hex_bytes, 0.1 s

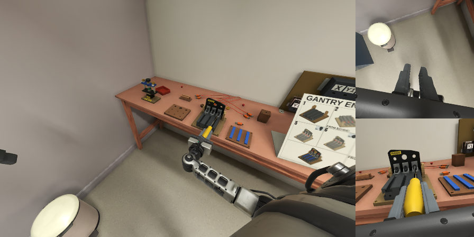R 160 466 442, 53 -1 85, 84 -10 -53, 25. L -370 226 131, -15 93 35, 91 -1 40, 18. Base. Camera 537, 0 64 77, 100 0 0

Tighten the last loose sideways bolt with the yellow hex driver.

8008008007FD801A97DBF800800800800800800D65800800800
